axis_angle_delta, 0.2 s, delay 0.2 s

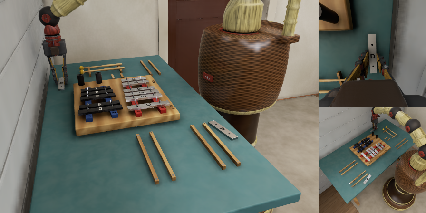R 744 -385 24, 0 1 -100, 97 -24 0, 25. Base. Camera 968 864 488, -46 -76 -46, -85 52 -1

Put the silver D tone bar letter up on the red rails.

position: 0.0 0.1 0.7; gripper: 1.5
base: 0.0 0.0 0.0
